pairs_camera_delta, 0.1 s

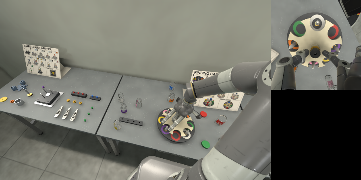R 295 188 806, -2 67 74, -83 40 -39, 43, tips 0 -34 175, 30 125 157, 0 32 178, -30 124 157. Base. Camera 855, 0 -66 -75

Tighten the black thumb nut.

position x=+0 y=+0 z=+0 grip=-1 thumb thumb_x=+0 thumb_y=+2 thumb_z=+0 index index_x=+0 index_y=+0 index_z=+0 middle middle_x=+0 middle_y=-3 middle_z=+0 ring ring_x=+0 ring_y=+1 ring_z=-1 | base forward=+0 left=+0 turn_left=+0.0
